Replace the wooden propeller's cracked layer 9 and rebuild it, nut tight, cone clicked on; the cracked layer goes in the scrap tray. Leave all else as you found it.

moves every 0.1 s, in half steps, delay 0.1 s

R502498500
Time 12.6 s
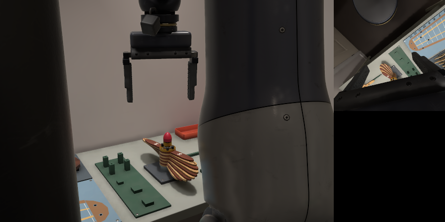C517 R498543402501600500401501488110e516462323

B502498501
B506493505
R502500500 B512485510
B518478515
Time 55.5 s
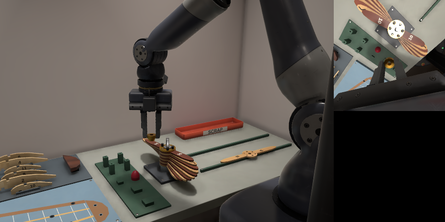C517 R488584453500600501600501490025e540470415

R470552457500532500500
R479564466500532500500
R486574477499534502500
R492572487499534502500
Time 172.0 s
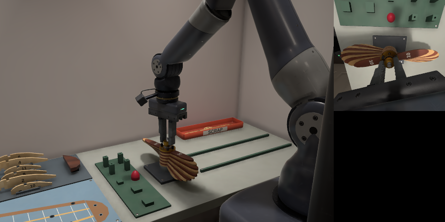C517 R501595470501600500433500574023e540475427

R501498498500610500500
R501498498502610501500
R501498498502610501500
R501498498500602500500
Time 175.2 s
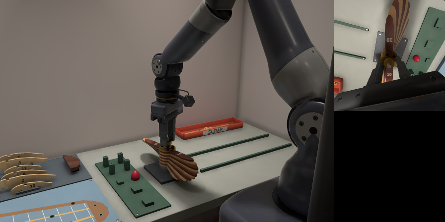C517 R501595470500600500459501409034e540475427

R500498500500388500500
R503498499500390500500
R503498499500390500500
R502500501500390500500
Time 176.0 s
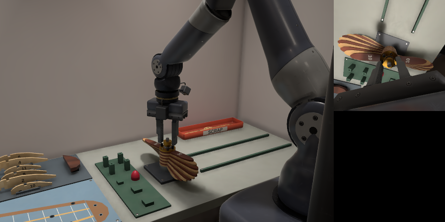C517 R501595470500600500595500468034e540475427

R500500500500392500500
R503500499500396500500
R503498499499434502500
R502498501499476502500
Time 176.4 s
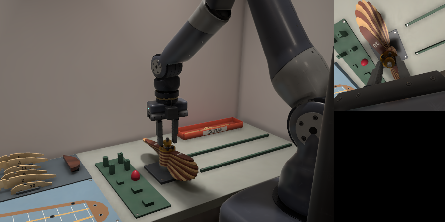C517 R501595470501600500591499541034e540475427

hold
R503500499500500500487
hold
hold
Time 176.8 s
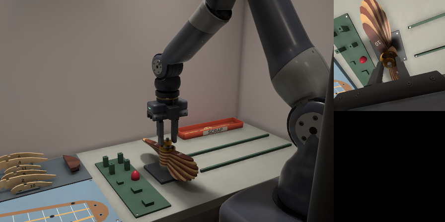C517 R501595470500600500589500545028e540475427

hold
hold
R500498500500500500495
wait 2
R500498500502546501500
R500498500502592501500
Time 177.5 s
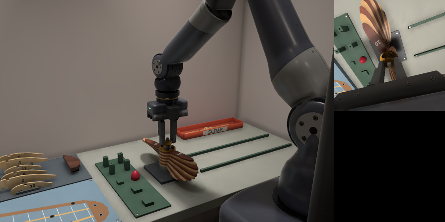C517 R501595470500600500589500545025e540475428

R500498500500608500500
R502498501500608500500
R502498501500612500500
R502498501500612500500
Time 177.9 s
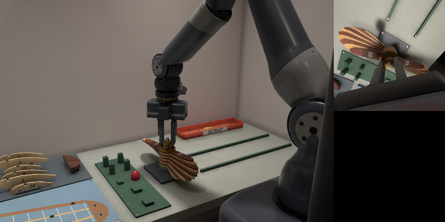C517 R501595470500600500593500463025e540475427

R502498501500610500500
R503498499500608500500
R503498499500610500500
R503498499500610500500
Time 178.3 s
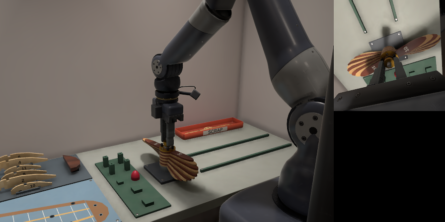C517 R501595470500600500537500407025e540475427

R503498499500612500500
R503498499500610500500
R503498499500612500500
R503498499500608500500
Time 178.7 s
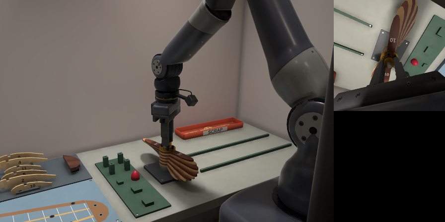C517 R501595471500600500455500410025e540475428

R503498499500608500500
R503498499500610500500
R503498499500610500500
R501498498500612500500
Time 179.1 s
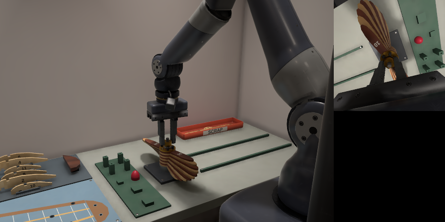C517 R501595471500600500404500471025e540475428

R501498498500610500500
R501498498500610500500
R501498498500612500500
R501498498500612500500
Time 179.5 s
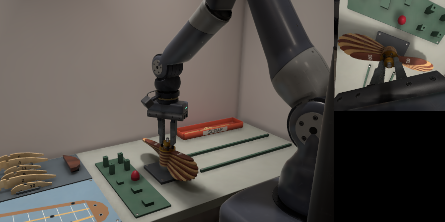C517 R501595471500600500414500551025e540475428

R501498498500610500500
R501498498500612500500
R501498498500610500500
R501498498500612500500
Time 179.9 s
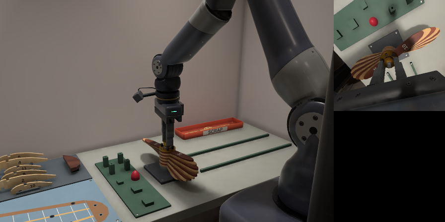C517 R501596470500600500478500597025e540475428

R501498498500612500500
R501498498500604500500
R501498498500566500500
hold
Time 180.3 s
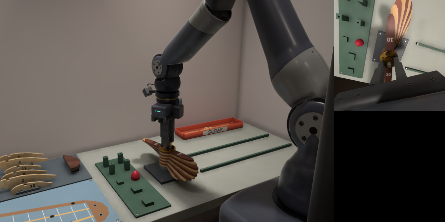C517 R501596470500600500552500586025e540475428

hold
hold
R500498500500500500510
hold
hold
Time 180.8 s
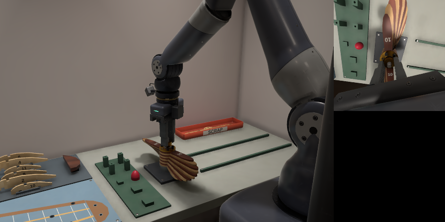C517 R501596470500600500555500583025e540475428

hold
R503498499500474500500
R503498499500432500500
R503500499499400502500
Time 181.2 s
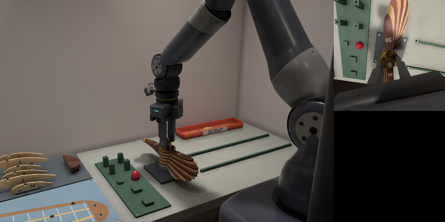C517 R501595470501600500554500584035e540475428

R502500501499392502500
R502498501500390500500
R503498499502388501500
R501498498500388500500
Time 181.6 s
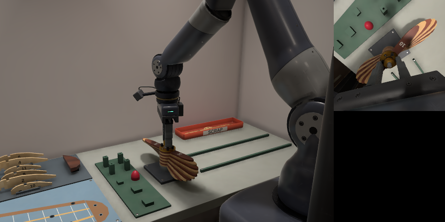C517 R501595470500600500475500597035e540475428

R503498499500390500500
R502500501500390500500
R502500501500390500500
R500500500500390500500
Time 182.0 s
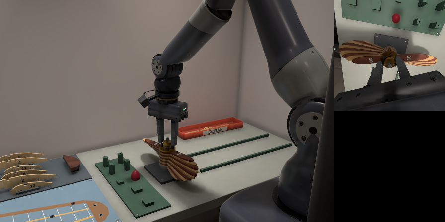C517 R501595470500600501412500547035e540475427

R501498498500388500500
R503498499500388500500
R503498499500392500500
R502500501500390500500
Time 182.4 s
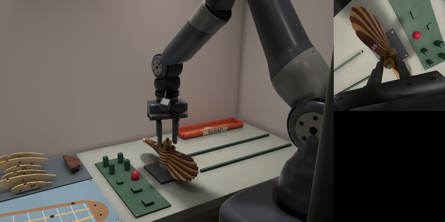C517 R501595470500600501403500477035e540475427

R502500501500390500500
R502498501500388500500
R503498499500390500500
R503498499500388500500
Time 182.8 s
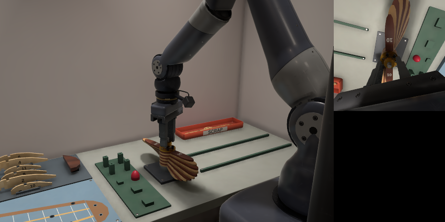C517 R501595470500600500459500409035e540475428

R503500499500388500500
R500498500500390500500
R500498500500390500500
R503500499500392500500
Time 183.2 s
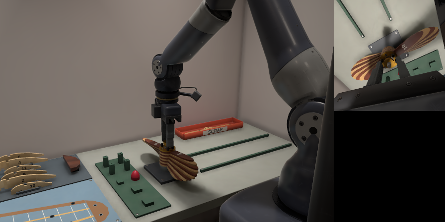C517 R501595470500600500540500408035e540475428

R503500499500390500500
R503498499500390500500
R502498501502390501500
R502498501502390501500
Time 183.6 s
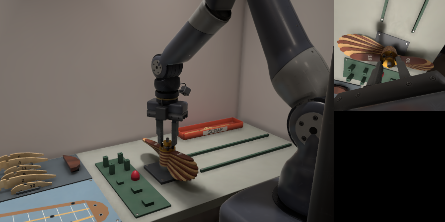C517 R501595470500600500594500467035e540475428

R503500499500390500500
R501500498500414500500
R500498500500456500500
R502498501
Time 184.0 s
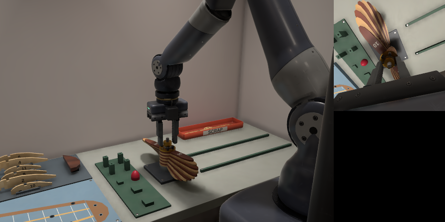C517 R501596470500600501594499535035e540475427

hold
R503500499500502500483
hold
hold
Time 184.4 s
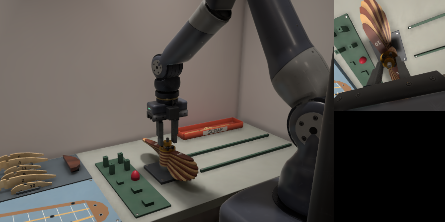C517 R501595470500600501589499545035e540475427

hold
hold
hold
hold
R501498498499500502490
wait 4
R501498498499540502500
R501498498499582502500
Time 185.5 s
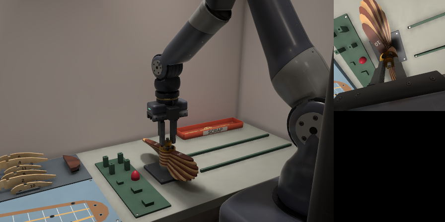C517 R501596470500600501590499544024e540475427

R501498498499600502500
R501498498499602502500
R501498498499602502500
R501498498499604502500
